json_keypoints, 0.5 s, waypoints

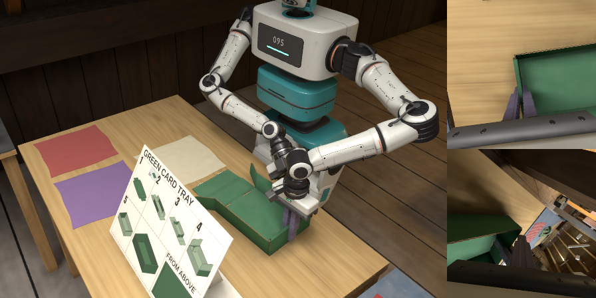R 343 354 85, 24 82 -51, -40 56 72, 0. L 414 363 27, 0 0 -100, 5 -100 0, 9. Base. Camera 1053 871 920, -50 -64 -59, -79 62 0
{"right": {"points": [314.9, 254.7, 146.4, 347.3, 348.0, 77.5, 339.3, 359.3, 91.9]}, "left": {"points": [413.7, 362.1, 147.5, 414.6, 348.2, 27.4, 413.1, 376.8, 27.5]}, "base": [0.0, 0.0, 0.000]}

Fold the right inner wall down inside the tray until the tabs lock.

{"right": {"points": [315.9, 255.6, 126.2, 347.9, 345.9, 53.2, 340.1, 357.9, 67.4]}, "left": {"points": [414.7, 362.7, 142.3, 414.6, 349.5, 22.3, 413.3, 375.7, 22.3]}, "base": [0.1, 0.0, 0.000]}
